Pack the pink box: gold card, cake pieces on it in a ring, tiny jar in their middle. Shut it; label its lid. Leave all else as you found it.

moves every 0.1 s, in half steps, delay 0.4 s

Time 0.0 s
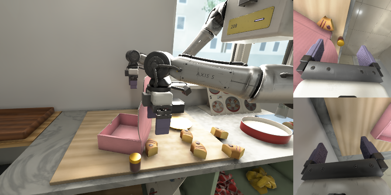C517 R478547462500600500521500402094e553516492 L509552348500600500521500402094e586510320

hold
B495500505
B482500516
B465500530
B453501540
B451502542
B459503535
B475503522
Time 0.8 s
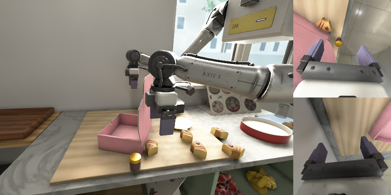C517 R482547457500600500525500403094e556516490 L518551345500600500525500403094e596510320

hold
hold
hold
hold
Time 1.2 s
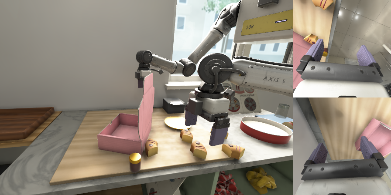C517 R498547445500600500534500406094e567516485 L545552337500600500534500406094e623510320

hold
hold
hold
R500498500 L500498500
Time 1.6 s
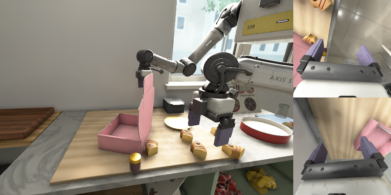C517 R497547445500600500534500406094e566516485 L543552337500600500534500406094e623510320

R500488500e500486500 L500488500e500486500
R500470500e500470500 L500470500e500470500
R498454501e500456500 L499454498e500456500
R500446500e498454501 L500446500e499452498
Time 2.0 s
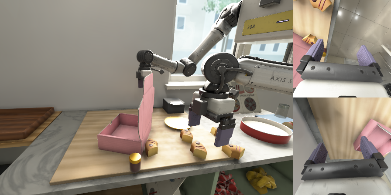C517 R497547445500600500535500406094e567516485 L544552337500600500534500406094e623510320

R500446500e497454499 L500446500e499454498
R500452500e498456501 L500452500e499456498
R500458500e500456500 L500456500e500458500
R500458500e500456500 L500458500e500456500
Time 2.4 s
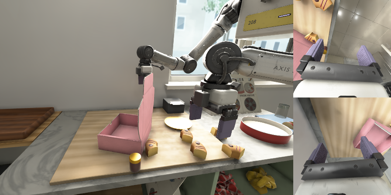C517 R497539445500600500535500406094e566508485 L544543337500600500535500406094e623502320

R500456500e500456500 L500456500e500456500
R500456500e500456500 L500458500e500456500
R500460500e502458499 L500460500e501458502
R500470500e503458498 L500470500e500460504
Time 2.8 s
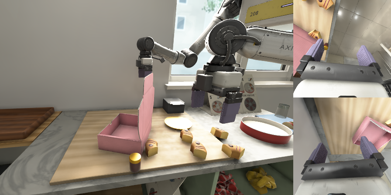C517 R497529445500600500535500406094e566499486 L544534337500600500535500406094e623493320

Re502474499 L500484500e499474503
hold
hold
R500496500
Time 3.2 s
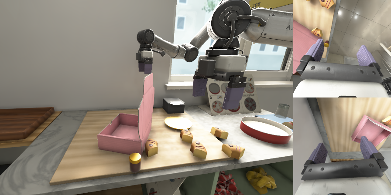C517 R497521445500600500535500406094e566490485 L544525337500600500534500406094e623485320

hold
R500500500500498500460 L499500503500502500460
R492516503500484500460 L501508513500516500460
R482536505500466500460 L504518528500534500460
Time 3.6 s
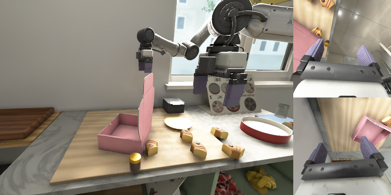C517 R497521445500600500535500406094e567489485 L544525337500600500534500406094e623484320

R471554507500446500460 L509528544500552500500
R470566505500432500460 L511532555500564500500
R473568506500426500466 L512532556500570500460
R478562507500424500500 L512530556500570500464
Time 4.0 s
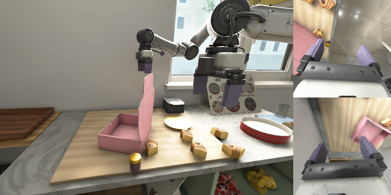C517 R495524446500600500545500411083e565488486 L544527340500600500523500403094e623484320

R486554504498424501500 L513528553500568500500
R493550504498426501500 L514526551502566499500
R499546503500428500500 L512524549502562499500
R502540503500432500500 L512522545500558500500
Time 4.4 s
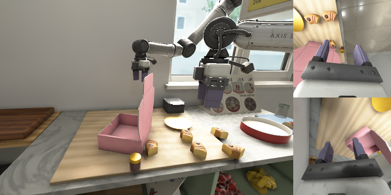C517 R490537447500600500582500443047e560484487 L546533351500600499476499403058e623484322

R506536501500434500500 L512520545500556500500
R511534502500436500500 L514520544500556500500
R514532500500436500500 L513522542500554500500
R518530503498436501500 L511522540500554500500
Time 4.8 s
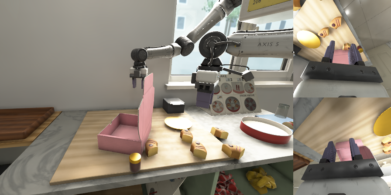C517 R489547447501600500600499491040e558482486 L549539361500600500436500423040e621484323

R523528502498434501500 L513522542502554499500
R527528502500432500500 L514522544502556499500
R532528498500430500500 L514526544500558500500
R536526501500428500500 L514528544500558500500
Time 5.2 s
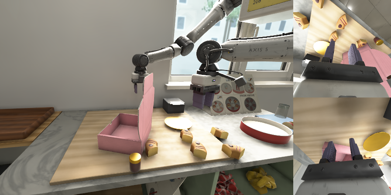C517 R492554448500600500593500537040e559482487 L552543370500600499412500453040e619484325

R542524502500426500500 L515530545500560500500
R548522500500426500500 L516530547500562500500
R554520499500424500500 L516532544500562500500
R558518498500424500500 L516534544500562500500
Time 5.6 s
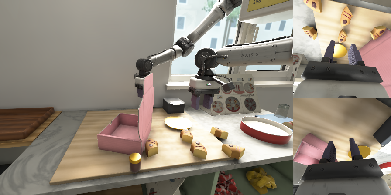C517 R498559448500600500564500576040e561484491 L554548379500600500400500492040e616485328

R562518501500424500500 L515538542502560499500
R567514500500424500500 L515540542502560499500
R571512500499426498500 L513540539501560502500
R573508499499428498500 L513540539501560502500
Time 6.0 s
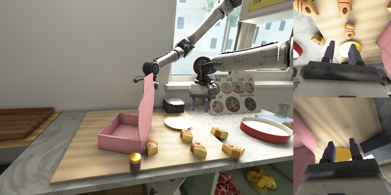C517 R509564448500600500516500599040e565485498 L558555388500600499407500536040e613485333

R564508499500440500500 L512534530500550500500
R547504499500454500500 L508526523500536500500
R526502500500474500500 L503514512500520500500
hold
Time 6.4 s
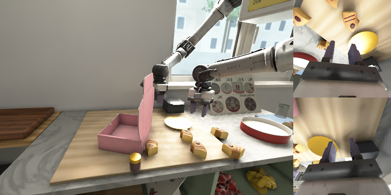C517 R523566448500600500463500593040e568485506 L561564396500600500431500572040e610486339

hold
hold
hold
hold
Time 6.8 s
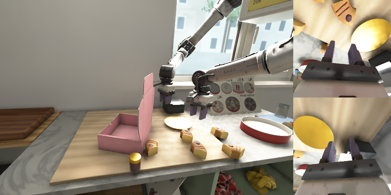C517 R530567448500600500444500583040e569485510 L562567400500600500444500583040e608486343

R499500498
hold
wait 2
R502528499500498500500 L502528503
R503558498500496500500 L504558507500498500500
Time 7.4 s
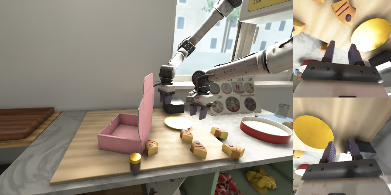C517 R529567448500600500444500583040e569485509 L562567400500600500444500583040e608486343

R504578500 L506576506
R503578501 L502576503
R500572500 L497570502
R502560496500500500500 L498560504
R508536490 L493536512
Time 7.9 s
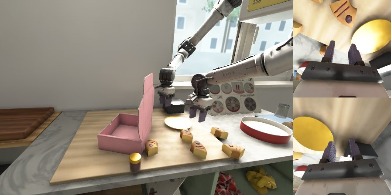C517 R530575447500600500443500582040e570488504 L562575401500600500443500582040e610489349

R511514481 L487514518
R509502487 L488500515
R506500491 L494500509
L497500509501500502500
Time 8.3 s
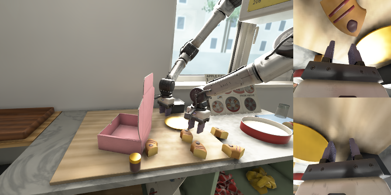C517 R530588447500600500443500582040e572491495 L562588401501600500443500582040e610491361

hold
hold
R505476492 L497474507
R505450492 L497450507e490488452
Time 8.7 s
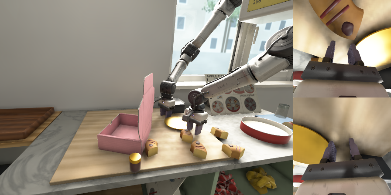C517 R531589446500600501443499582037e572492494 L561589402500600499443501582037e609491363

R503430491 L494430506
R506424487 L499424506
R513422480 L507420496
R522422467 L514418484
